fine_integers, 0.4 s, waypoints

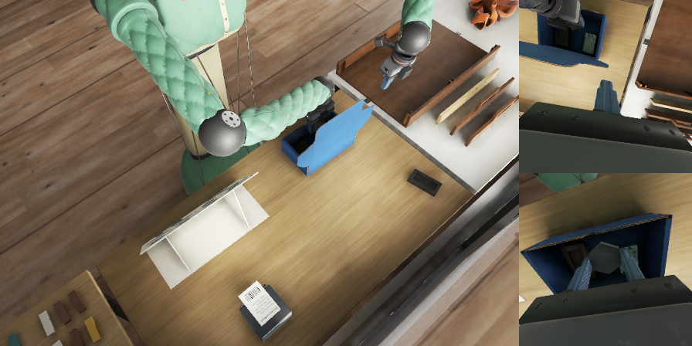R 501 212 90, 0 0 -100, -3 100 0, 51. L 624 379 314, -14 -11 -98, -4 99 -10, 0. Base. Camera 1163 -440 1333, -43 25 -87, 57 82 -5
50102,21221,8953,448,-31411,21,5104,62428,37857,31406,530,-29917,1553,0,0,0,0

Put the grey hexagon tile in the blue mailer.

50141,21094,2647,454,-31429,14,3159,63438,28774,31687,501,-29750,456,5,0,0,0
